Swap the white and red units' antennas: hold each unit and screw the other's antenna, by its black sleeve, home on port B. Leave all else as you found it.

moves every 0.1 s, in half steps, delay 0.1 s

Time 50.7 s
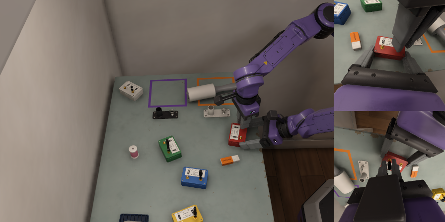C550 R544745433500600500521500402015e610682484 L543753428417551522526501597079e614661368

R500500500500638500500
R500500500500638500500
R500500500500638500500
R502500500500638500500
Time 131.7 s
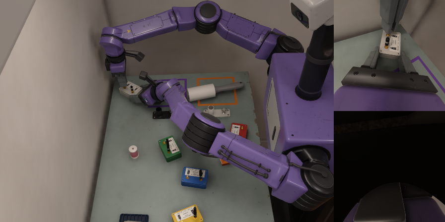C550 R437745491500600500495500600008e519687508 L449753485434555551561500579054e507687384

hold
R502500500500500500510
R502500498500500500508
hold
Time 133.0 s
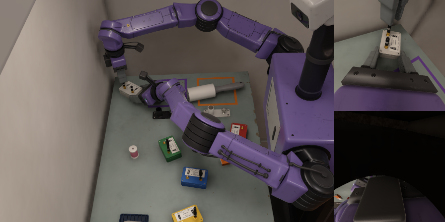C550 R437738490500600500469500595015e519684507 L449753485434555551561500579054e507687384

hold
hold
hold
R500500500500500500484
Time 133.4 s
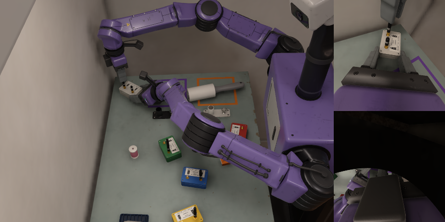C550 R437737491500600500462500592015e519684507 L449753485434555551561500579054e507687384

hold
hold
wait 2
R502504500
R502508500
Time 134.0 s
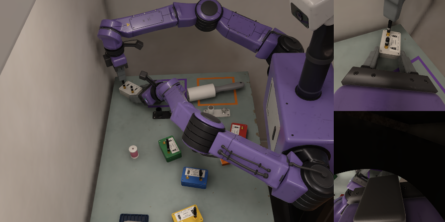C550 R437737491500600500462500592000e519684507 L449753485434555551561500579054e507687384

R500510500
R500510500
R500508498
R500508498
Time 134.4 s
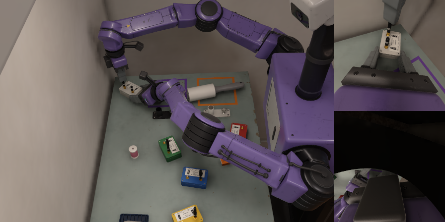C550 R437739491500600500462500592000e519684507 L449753485434555551561500579054e507687384

hold
R500508500
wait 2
R500512500
R500516500
R500520500
R500522500500502498500
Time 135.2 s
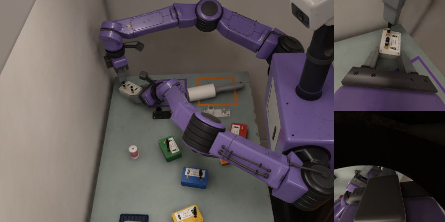C550 R437739491500600500462500592000e519685508 L449753485434554551561500579054e507687384

R500522500500514498500
R500522500500530498500
R500522500502542498500
R500522500502548498500
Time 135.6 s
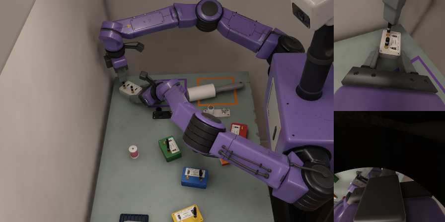C550 R437739490499600500469500595000e519685508 L449753485434555551561500579054e507687384

R500522500500552498500
R500522500500550498500
R500516500500536498500
R500510500
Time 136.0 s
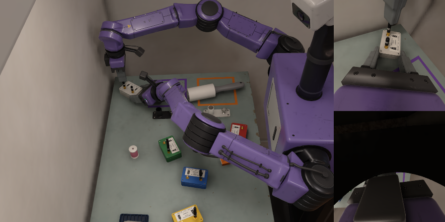C550 R437739490499600500498500600000e519685508 L449753485434555551561500579054e507687384

R500500500
R500492500
R500490500
R500490500
